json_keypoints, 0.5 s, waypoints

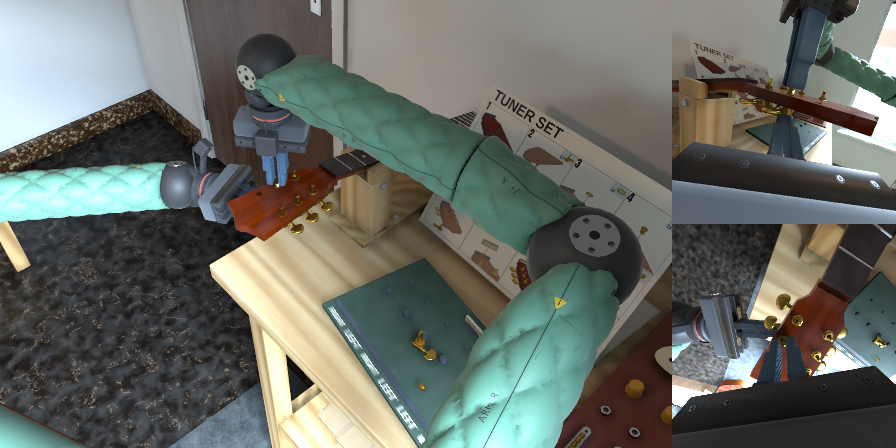R 730 159 1031, -1 0 -100, 30 -96 -1, 9. L 730 169 973, 7 -98 17, -100 -7 0, 0. Base. Camera 73 -295 1719, 62 33 -71, 46 -89 -1
{"right": {"points": [730.7, 158.8, 1151.3, 725.7, 173.3, 1031.4, 734.3, 145.4, 1031.2]}, "left": {"points": [722.1, 287.4, 952.6, 719.9, 168.8, 973.1, 739.9, 170.1, 973.1]}, "base": [0.0, 0.0, 0.000]}

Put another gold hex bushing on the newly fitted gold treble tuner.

{"right": {"points": [730.8, 158.3, 1150.9, 723.5, 179.7, 1031.0, 736.6, 137.5, 1030.8]}, "left": {"points": [721.5, 287.1, 953.6, 719.3, 168.8, 976.0, 739.2, 170.1, 976.0]}}
